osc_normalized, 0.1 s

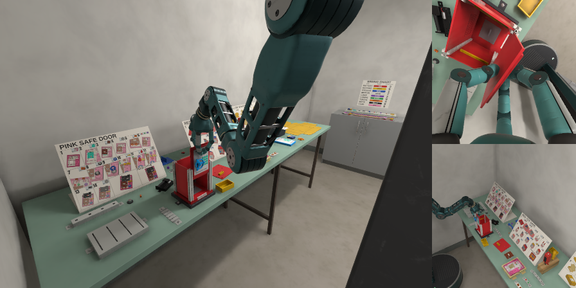R 523 -114 244, 3 -1 -100, -99 -13 -3, 4, tips 0 -17 152, 6 4 151, -6 3 151. Base. Camera -96 319 559, 72 -60 -35, -63 -77 1

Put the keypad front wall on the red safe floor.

[0.001, 0.000, -0.099, -0.003, -0.007, -0.001, 1.00, 0.000, 0.000, 0.000, 0.000, 0.000, 0.000, 0.000, 0.000, 0.000, 0.000, 0.000, 0.000]
